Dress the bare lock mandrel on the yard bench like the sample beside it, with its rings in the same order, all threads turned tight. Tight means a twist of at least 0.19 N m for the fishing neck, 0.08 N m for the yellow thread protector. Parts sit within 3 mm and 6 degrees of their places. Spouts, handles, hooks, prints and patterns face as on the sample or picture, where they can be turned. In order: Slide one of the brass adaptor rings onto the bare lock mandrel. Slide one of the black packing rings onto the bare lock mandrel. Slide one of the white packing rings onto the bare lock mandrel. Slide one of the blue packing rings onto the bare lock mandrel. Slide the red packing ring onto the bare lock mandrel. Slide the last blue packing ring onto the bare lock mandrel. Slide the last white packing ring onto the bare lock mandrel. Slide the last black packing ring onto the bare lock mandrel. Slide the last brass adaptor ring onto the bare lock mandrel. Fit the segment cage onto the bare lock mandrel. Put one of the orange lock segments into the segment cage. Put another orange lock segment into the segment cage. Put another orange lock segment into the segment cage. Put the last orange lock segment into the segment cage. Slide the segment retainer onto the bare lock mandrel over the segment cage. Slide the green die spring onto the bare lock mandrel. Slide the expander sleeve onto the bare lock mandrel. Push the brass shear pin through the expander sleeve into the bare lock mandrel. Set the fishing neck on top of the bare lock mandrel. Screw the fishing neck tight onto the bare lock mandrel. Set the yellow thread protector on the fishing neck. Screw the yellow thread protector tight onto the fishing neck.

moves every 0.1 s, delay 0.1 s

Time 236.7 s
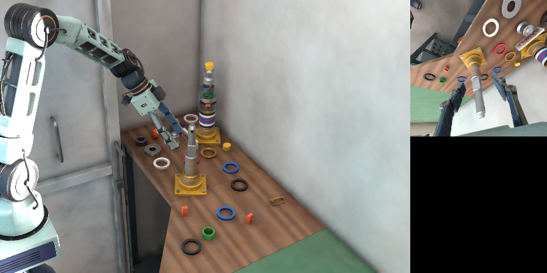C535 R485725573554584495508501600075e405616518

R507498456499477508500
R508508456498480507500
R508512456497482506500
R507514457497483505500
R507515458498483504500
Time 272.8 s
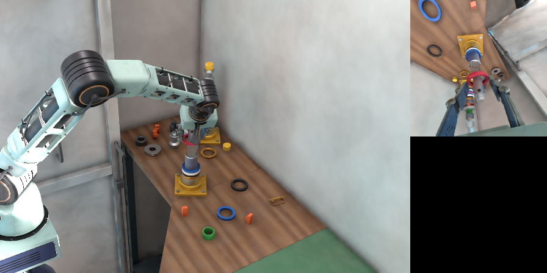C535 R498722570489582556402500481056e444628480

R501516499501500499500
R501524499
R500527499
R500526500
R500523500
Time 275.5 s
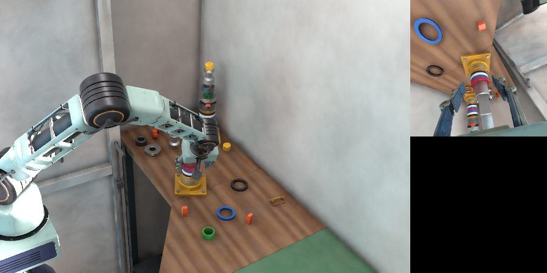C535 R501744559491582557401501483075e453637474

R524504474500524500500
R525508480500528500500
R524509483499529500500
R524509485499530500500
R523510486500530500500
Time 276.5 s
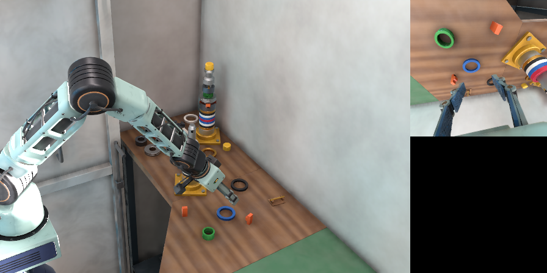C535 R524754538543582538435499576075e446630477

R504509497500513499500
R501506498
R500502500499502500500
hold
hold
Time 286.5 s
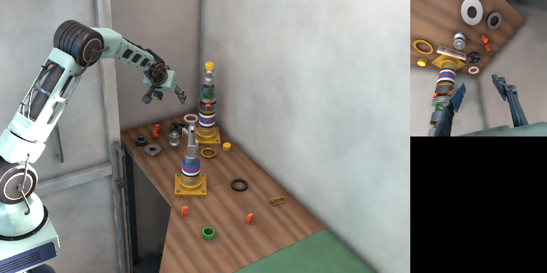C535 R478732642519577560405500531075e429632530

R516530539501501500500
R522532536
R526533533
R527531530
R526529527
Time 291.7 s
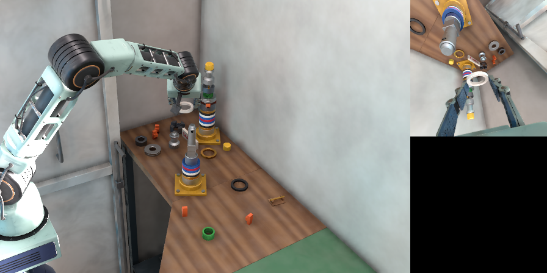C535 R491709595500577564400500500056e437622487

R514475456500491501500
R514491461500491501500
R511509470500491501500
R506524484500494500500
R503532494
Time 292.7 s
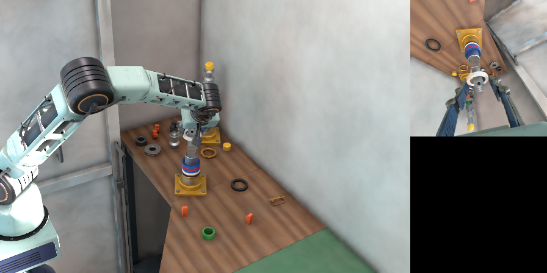C535 R498719569487577563402500480056e445629475

hold
hold
hold
hold
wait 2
R500508500500500499500
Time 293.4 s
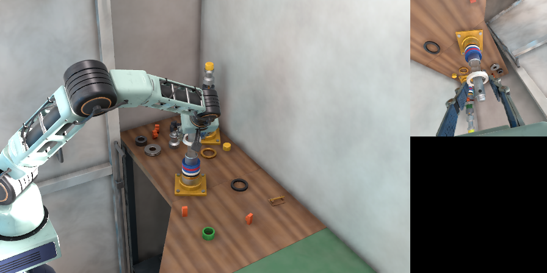C535 R498722569487577563402500481056e446630475

R500516499
R500523499
R501527499
R500527500499500499500
R500523499
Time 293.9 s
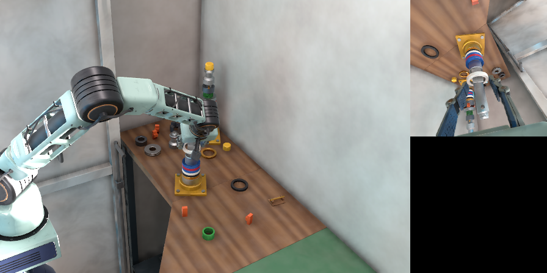C535 R498731569488577563402501480056e450634474

R499520500
R500520499
R501520499
R500516499
R500510499
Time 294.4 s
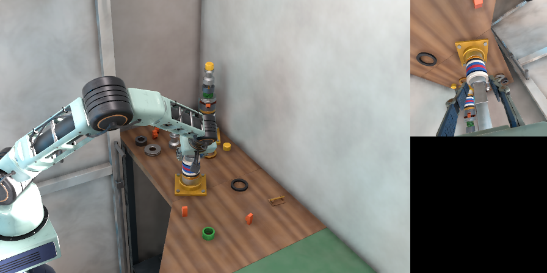C535 R498742569488577563402501480056e455639474

hold
hold
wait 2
R500506499499500500510
R500505499499500500511
R500500500
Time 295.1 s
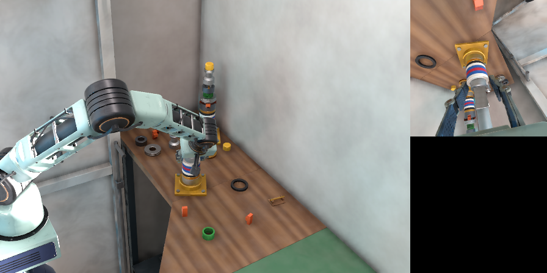C535 R498744569488577562402501480064e456640474

R500496500
R501496499
R501497497500500500503
R502495490
R505494481500500500504
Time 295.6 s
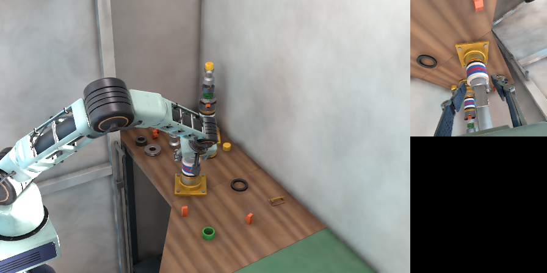C535 R498742568488577562402501480071e455639474

R510492472500502500500
R515493468500505500500
R527499478499514500500
R539507493497523500500
R544513505496527501500
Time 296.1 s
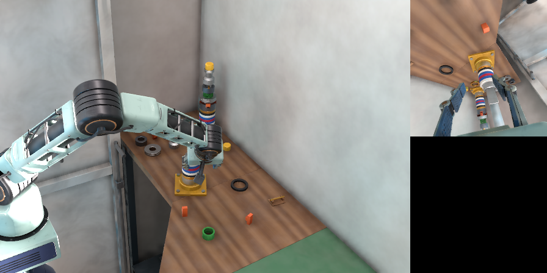C535 R506740555495578563400501491075e451637467

R545516510497528500500
R543520517497525500500
R540522522497522500500
R533523527498516500500
R526522527499511500500
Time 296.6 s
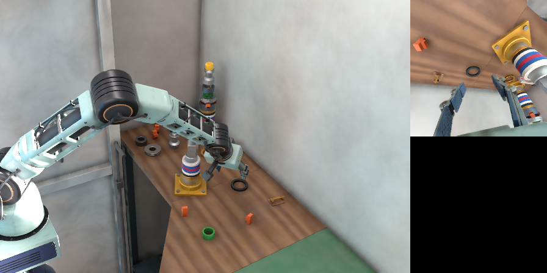C535 R531750562523581553408500540075e456640483

R517517522499507499500
R510512516
R504505509500502499500
R501502503
hold
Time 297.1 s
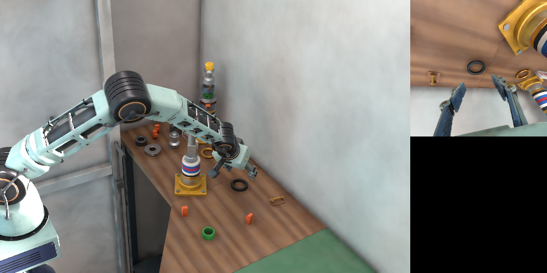C535 R538757571528582550412500548075e461647496

hold
hold
R500507500
R500514501
R500520502500499501500
R500521502500499500493
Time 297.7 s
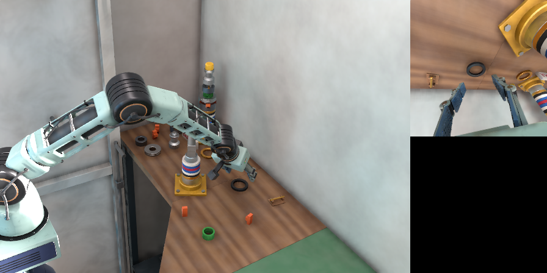C535 R538760571528582550413500548075e463649496

R500518501
R499513500
hold
R500502500
R500500500
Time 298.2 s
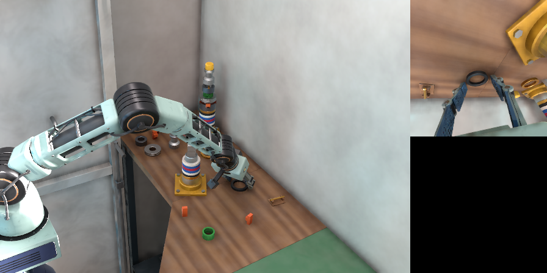C535 R538768572528582550412500548068e466654496

R500500500500500501477
hold
hold
hold
hold
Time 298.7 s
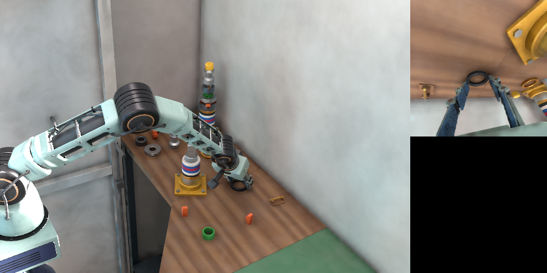C535 R538768572527582550412500548055e466654496

hold
hold
hold
R499492499
R497481498500498499500
R492468496500495500500
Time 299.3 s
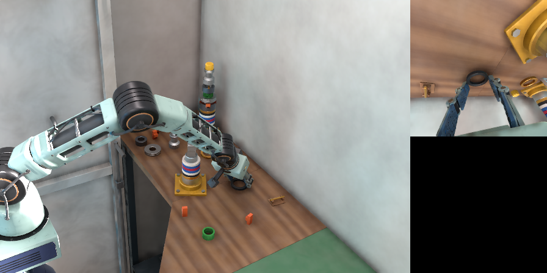C535 R538766571527582551412500547055e466653495

R488460493500492500500
R484456490500490500500
R481455489500488501500e481474483
R479454488500487501500e480476484
R479455488500486501500e480478484
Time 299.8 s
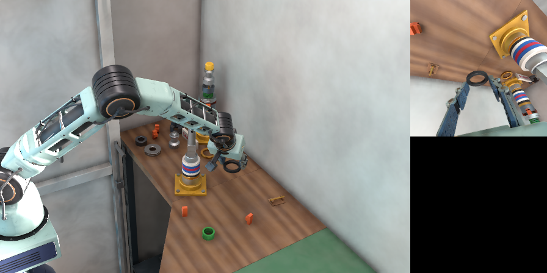C535 R530743567518582554405500531055e457640488

R478455486500486501500
R477456487500486501500
R477456487500486501500
R478456488500486500500
R477456489501486500500
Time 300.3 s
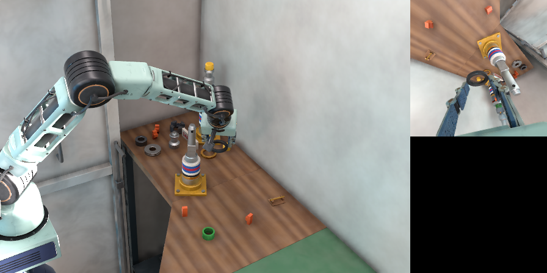C535 R517718560504582557400500506055e445628481

R474457492501486501500
R472461501500486501500
R471470512500487501500
R474491525500491501500
R481512531
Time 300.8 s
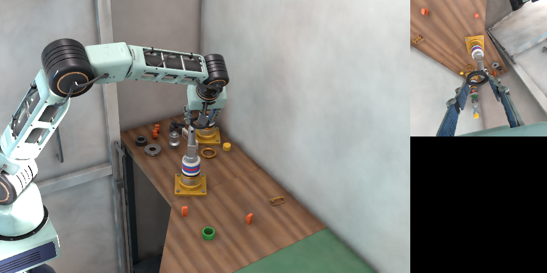C535 R502699561490582556402500482055e435622480

R489525523
R496530509
R500535501
R500537500
R500530500
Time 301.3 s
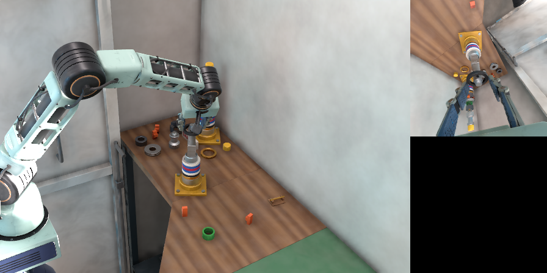C535 R498715569488582556402499480055e439624482

R500520499
R500511499
R500503500
hold
hold
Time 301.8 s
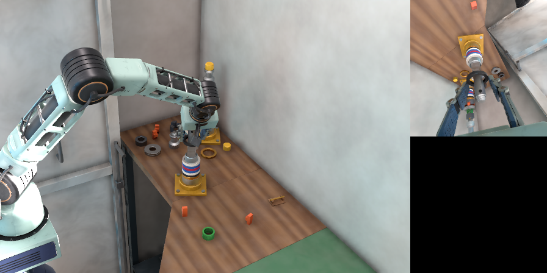C535 R498722569489582556402500481055e443627482

R500500500
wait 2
R499509501
R499519501499499499500
R499527500
R500530499
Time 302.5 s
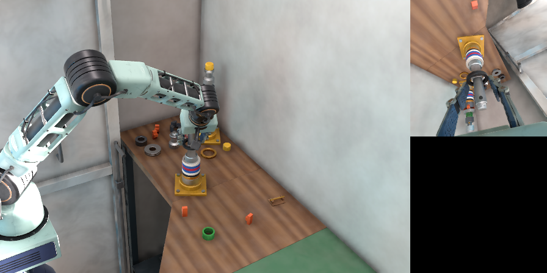C535 R498727570489582556402500480055e445628482

R500531499
R500528499
R500523499
R500518499
R500510499
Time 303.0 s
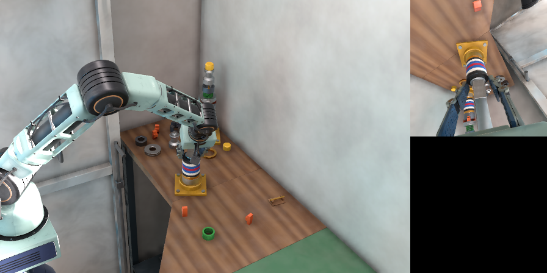C535 R498740570489582556402500480055e451634482

hold
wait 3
R500507499499501500510
R500505499499501500513
R500503499
R500497500
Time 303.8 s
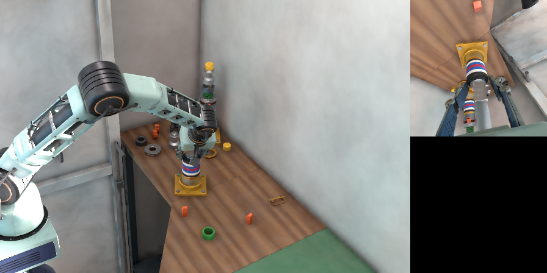C535 R498741570489582556402500480063e452634482

R500496498
R501496495500500500504
R504494485
R508492475500500500503
R515491469501499500500
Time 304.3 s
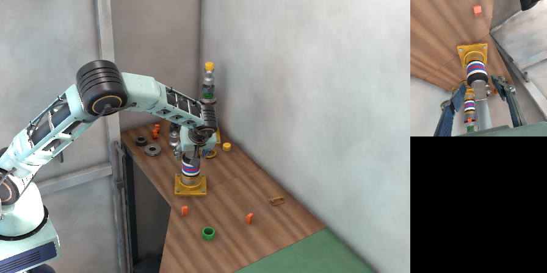C535 R499739567489582556402500481072e450633480

R524492471502498501500
R537498486504497502500
R545503506506496502500
R540509527507495502500
R529511541507495502500
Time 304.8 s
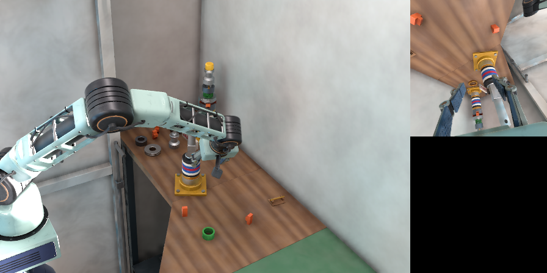C535 R514737557485579560403500476075e457642474

R516512549507496502500
R506512552507497501500
R499513554507497501500
R496514554506497501500
R492517552505498501500
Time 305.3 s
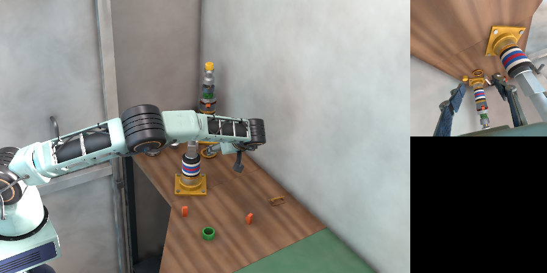C535 R523743582476570568405500467075e471664488

R487520550504498501500
R484522545503499501500
R483522539502500500500
R485517528
R489511517501500500500
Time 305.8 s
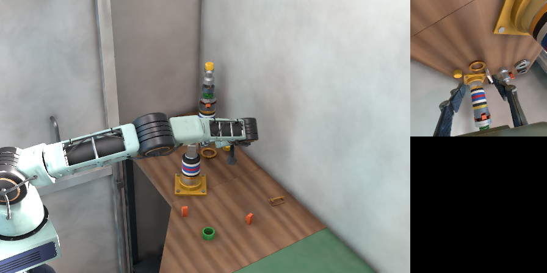C535 R517754607472565571407500464075e474678504

R494506508
hold
hold
hold
hold
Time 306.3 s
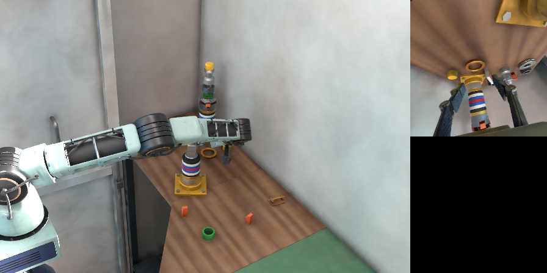C535 R514758612472564571407500463075e474680507

R500506500
R499514500
R499521500
R499522500500500500492
R500518500
